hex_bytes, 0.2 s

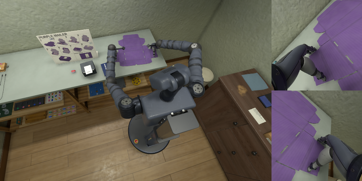R 202 994 953, 1 100 -4, -16 4 99, 96, tips 15 -12 123, 21 106 124, 4 109 125, -13 107 122, -28 104 102. L -193 994 891, 0 100 -4, 16 -4 -99, 96, tips 15 12 123, 21 -106 124, 4 -110 125, -13 -107 122, -28 -104 102. Base. Camera 1810, 2 90 44, 100 -2 0

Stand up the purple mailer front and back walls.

7E171780A7FE7FA7F100080080080080080080080080080080080080080080080081992F8088117FC7D600080080080080080080080A814804800800800800800800800800800
